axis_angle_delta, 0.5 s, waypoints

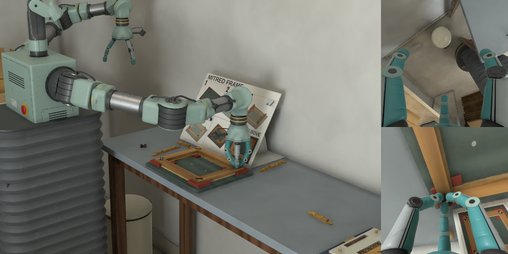R 509 -539 47, 0 0 -100, 71 71 0, 8, tips 0 -11 146, 11 6 146, -11 6 146. L 521 242 291, 0 0 -100, 0 -100 0, 142, tips 0 82 147, 71 -41 147, -71 -41 147. Base. Camera -767 -1906 816, 58 75 -32, 79 -61 1

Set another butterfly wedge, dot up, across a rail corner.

right position: 0.0 0.0 -0.3; rotation: 0.73 -0.40 0.56 0.6; gripper: 0.0; thumb: 0.0 0.2 -0.1; index: -0.3 -0.1 -0.1; middle: 0.3 -0.1 -0.1
left position: 0.0 0.0 0.0; rotation: -0.96 0.30 0.01 0.1
base: 0.0 0.0 0.0
